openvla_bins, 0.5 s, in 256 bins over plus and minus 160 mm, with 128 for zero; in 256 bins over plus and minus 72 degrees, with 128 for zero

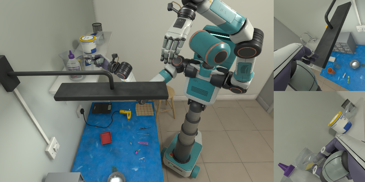R -275 -171 897, -98 8 -16, -17 -63 76, 0, tips 17 40 121, 24 56 122, 5 46 118, -8 29 64, -18 30 57. L 136 -150 650, 1 77 64, 59 -52 62, 93, tips 15 10 122, 21 -103 119, 4 -105 123, -13 -106 119, -28 -102 98. Camera 1108, -1 -77 -63

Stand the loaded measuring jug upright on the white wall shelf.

128 128 128 128 128 128 81 127 112 129 129 143 130 128 144 131 128 128 133 128 128 134 128 128 128 128 128 128 255 128 128 128 128 128 128 128 128 128 128 128 128 128 128 128
